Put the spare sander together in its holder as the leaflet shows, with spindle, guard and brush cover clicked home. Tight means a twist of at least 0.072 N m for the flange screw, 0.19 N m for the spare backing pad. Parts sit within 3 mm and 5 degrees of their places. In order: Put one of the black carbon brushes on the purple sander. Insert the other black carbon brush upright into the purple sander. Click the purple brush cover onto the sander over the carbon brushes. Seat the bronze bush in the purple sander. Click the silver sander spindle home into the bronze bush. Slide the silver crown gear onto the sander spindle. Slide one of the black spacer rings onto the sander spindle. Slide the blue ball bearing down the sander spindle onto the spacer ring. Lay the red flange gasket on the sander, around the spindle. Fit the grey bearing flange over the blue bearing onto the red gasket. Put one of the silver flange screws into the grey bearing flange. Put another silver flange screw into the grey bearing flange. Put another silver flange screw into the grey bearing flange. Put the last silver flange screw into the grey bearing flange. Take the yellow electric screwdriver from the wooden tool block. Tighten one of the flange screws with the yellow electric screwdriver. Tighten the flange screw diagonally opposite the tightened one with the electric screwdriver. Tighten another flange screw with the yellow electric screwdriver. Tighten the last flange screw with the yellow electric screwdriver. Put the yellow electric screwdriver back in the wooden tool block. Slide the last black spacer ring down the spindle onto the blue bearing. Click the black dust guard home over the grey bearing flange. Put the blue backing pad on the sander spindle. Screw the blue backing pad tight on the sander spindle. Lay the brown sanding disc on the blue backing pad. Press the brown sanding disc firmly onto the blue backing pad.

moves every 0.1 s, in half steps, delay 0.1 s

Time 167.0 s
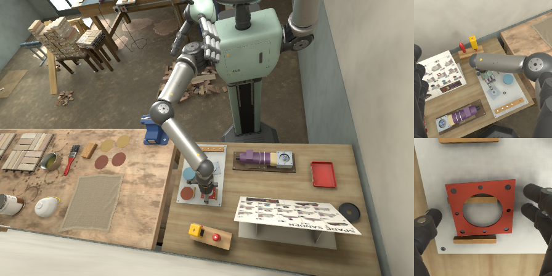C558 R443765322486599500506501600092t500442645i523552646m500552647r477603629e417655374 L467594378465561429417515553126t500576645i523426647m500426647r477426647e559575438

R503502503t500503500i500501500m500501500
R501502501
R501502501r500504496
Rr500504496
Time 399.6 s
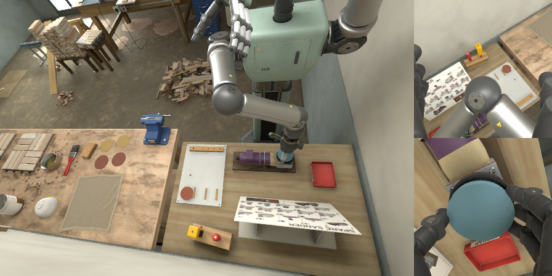C558 R545743358499600501547500588069t500454645i523533647m500540647r477534647e486627356 L487577362453561436427515567126t500576645i523426647m500426647r477426647e587559406

R501498499497560500500
R501498499500560500500
R501498499500562500500e496514498
R501498499499562501500
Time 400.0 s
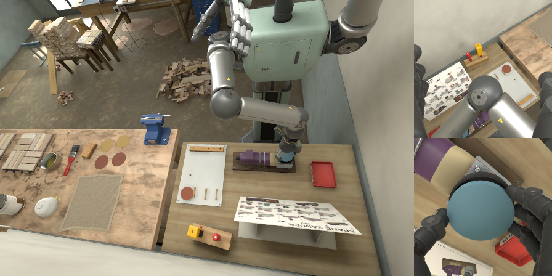C558 R546743358499600501584500554069t500454645i523533647m500540647r477534647e484631355 L487577362453561436427515567126t500576645i523426647m500426647r477426647e587559406

R501498499499556501500
R500498497500544500500
R500498503500494500500
hold
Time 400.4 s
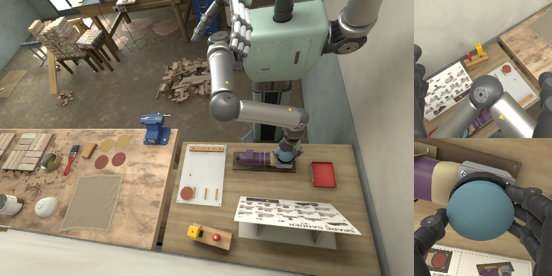C558 R546743357499600501598500520069t500453645i523532647m500540647r477534647e483634355 L487577362453561436427515567126t500576645i523426647m500426647r477426647e587559406

hold
hold
hold
Rt500514499i500493499m500492499r500491499
